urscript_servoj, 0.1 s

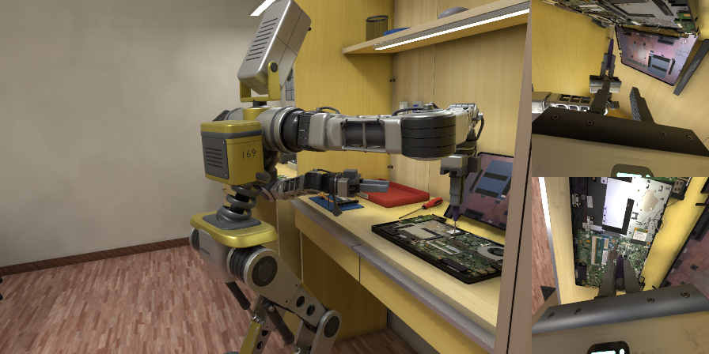R joints 80 98 -77 116 92 -92 102, 307 -452 126, 0 0 -100, 99 10 0, 13. L joints 33 -3 -90 108 -35 -42 62, 260 -273 140, 46 -89 0, 89 46 0, 36. Torso joints 311. Base. Camera -572 -837 399, 58 78 -22, 80 -60 -5
servoj([1.4017, 1.7152, -1.3524, 2.0202, 1.6116, -1.6089, 1.7744]) # right
rq_move(224) # right
servoj([0.5680, -0.0542, -1.5630, 1.8918, -0.6029, -0.7395, 1.0886]) # left
rq_move(172) # left
set_torso([0.311])
set_base([0.000, 0.000, 0.0000])

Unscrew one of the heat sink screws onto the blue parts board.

servoj([1.3739, 1.7195, -1.3378, 2.0221, 1.6095, -1.5931, 1.2484]) # right
rq_move(254) # right
servoj([0.5690, -0.0554, -1.5626, 1.8906, -0.6011, -0.7398, 1.0882]) # left
